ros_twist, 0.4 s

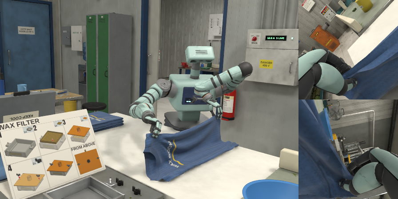R 772 -398 967, 68 -24 -69, 70 50 52, 3, tips 13 33 103, 18 49 105, 3 48 105. L 408 40 958, 13 11 -98, -76 -63 -17, 1, tips 14 -35 102, 18 -48 104, 4 -49 104. Base. Camera 2020 -615 1386, -97 15 -19, 15 99 3

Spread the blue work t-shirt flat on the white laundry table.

right_twist: {linear: {x: -0.043, y: -0.033, z: -0.061}, angular: {x: 0.01, y: 0.12, z: 0.05}}
right_gripper: {position: 0.000}
right_thumb: {thumb_x: 0.000, thumb_y: 0.000, thumb_z: 0.000}
right_index: {index_x: 0.000, index_y: 0.000, index_z: 0.000}
right_middle: {middle_x: 0.000, middle_y: 0.000, middle_z: 0.000}
left_twist: {linear: {x: -0.040, y: -0.034, z: -0.057}, angular: {x: 0.00, y: 0.00, z: 0.00}}
left_gripper: {position: 0.000}
left_thumb: {thumb_x: 0.000, thumb_y: 0.000, thumb_z: 0.000}
left_index: {index_x: 0.000, index_y: 0.000, index_z: 0.000}
left_middle: {middle_x: 0.000, middle_y: 0.000, middle_z: 0.000}
cmd_vel: {linear: {x: 0.000, y: 0.000}, angular: {z: 0.000}}
